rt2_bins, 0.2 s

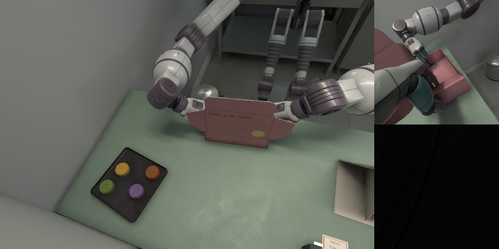R 797 -296 917, -4 9 -99, -18 98 10, 3, tips 22 46 152, 30 70 154, 6 69 154. L 774 -82 932, 0 -5 -100, -12 99 -5, 45, tips 22 -27 153, 30 -92 154, 6 -93 154. Base. Camera 1261 -118 1654, -49 -29 -82, -32 94 -14

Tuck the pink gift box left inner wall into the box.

0 128 128 128 128 128 128 255 128 128 128 128 128 128 128 128 128 128 131 125 132 128 128 159 128 128 128 128 128 128 128 128 128 128 128 128
